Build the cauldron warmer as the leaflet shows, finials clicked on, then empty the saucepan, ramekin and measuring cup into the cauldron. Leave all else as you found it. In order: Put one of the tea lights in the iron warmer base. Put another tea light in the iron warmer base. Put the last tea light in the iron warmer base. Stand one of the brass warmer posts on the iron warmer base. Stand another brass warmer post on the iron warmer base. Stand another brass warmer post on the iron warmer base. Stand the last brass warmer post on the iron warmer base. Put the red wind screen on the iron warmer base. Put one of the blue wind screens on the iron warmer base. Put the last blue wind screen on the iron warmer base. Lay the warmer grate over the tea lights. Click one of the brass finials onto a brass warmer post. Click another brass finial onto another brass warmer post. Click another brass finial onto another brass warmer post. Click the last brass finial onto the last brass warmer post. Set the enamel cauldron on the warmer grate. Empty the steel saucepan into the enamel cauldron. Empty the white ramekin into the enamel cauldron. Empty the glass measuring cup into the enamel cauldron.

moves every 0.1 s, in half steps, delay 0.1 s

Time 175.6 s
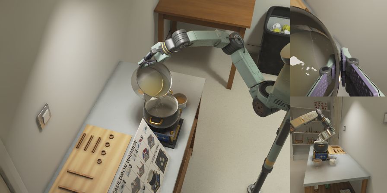C546 R496781582429569509462451578007e612776616

R509486495500500500500
R509486495500500500500
R508486494500500500500
R506486495501500502500
R507486496501500502500
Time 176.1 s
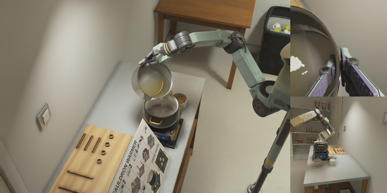C546 R497780581426566512464446576007e614775616

R509488495501500502500
R510486494501500502500
R509486492501500502500
R509486492501500502500
R508486494503500503500
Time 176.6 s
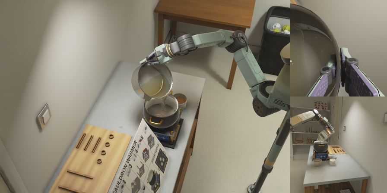C546 R498778579423562515467440573006e616773616

R509486495504500502500
R510486494504500502500
R511488491503500503500
R511486491504500505500
R511486491505500503500
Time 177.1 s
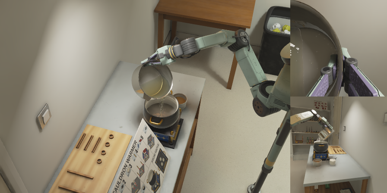C546 R499776578419556519471434569004e618771616

R511486491507500505500
R512488490505500506500
R512486490507500505500
R512486487507500505500
R512486487508500506500
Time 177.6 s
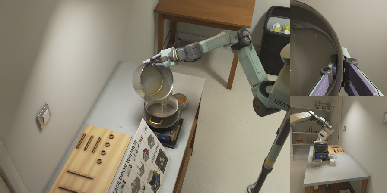C546 R502774575416548525476426563004e621769615

R514486486508500506500
R515486487508500506500
R515486484509500508500
R515488484511500509500
R517488483511500509500
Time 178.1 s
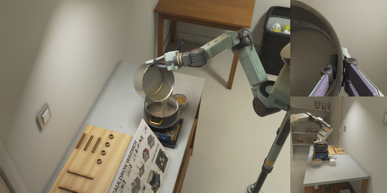C546 R505772572412538529483418555004e621769615

R520488480512500511500
R520488478513500510500
R522490473515500511500
R524492472516500513500
R528492468520500517500
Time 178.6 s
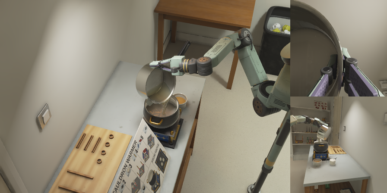C546 R510770566409523533493410543004e621769615

R530494467523500517500
R535498457525500520500
R538500455527500522500
R533502462523500517500
R527502470517500514500
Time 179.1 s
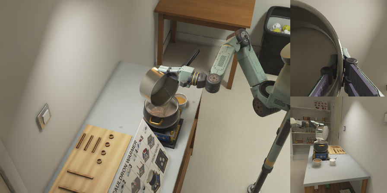C546 R518770556407497536512403522004e618769614

R522502473516500513500
R522502473516500513500
R524502472519500513500
R524500472517500514500
R514498483511500509500
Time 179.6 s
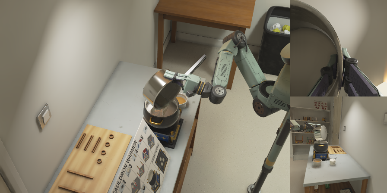C546 R525771549408480535524403508004e613770611

hold
hold
R501496502504500502500e495512507
R500496500507500502500e495512507
R500498500
